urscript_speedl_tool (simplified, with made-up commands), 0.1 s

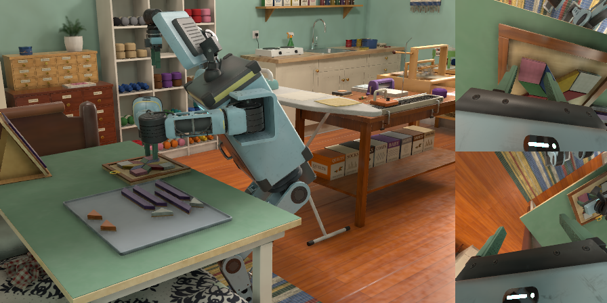R -328 259 2296, 0 100 0, 29 0 -96, 110. L -322 594 1985, 0 100 0, 60 0 -80, 55. Base. Camera 1455, 0 28 96, 100 1 0

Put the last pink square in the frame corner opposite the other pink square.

right: speedl(in_tool([0.000, 0.000, 0.000, 0.00, 0.00, 0.00]), a=5)
right: rq_move(0)
left: speedl(in_tool([-0.002, 0.000, -0.018, 0.00, 0.00, 0.00]), a=5)
left: rq_move(112)
set_base([0.000, 0.000, 0.00])
